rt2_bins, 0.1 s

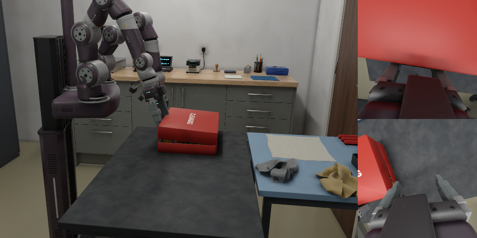R 335 -292 219, 31 -11 -94, -35 -94 0, 93. L 351 38 93, 9 -2 -100, -23 -97 0, 80. Base. Camera 265 -1612 586, 10 96 -28, 99 -10 1

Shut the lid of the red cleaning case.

0 128 128 128 128 128 128 4 128 128 123 128 128 128 54 128 128 128
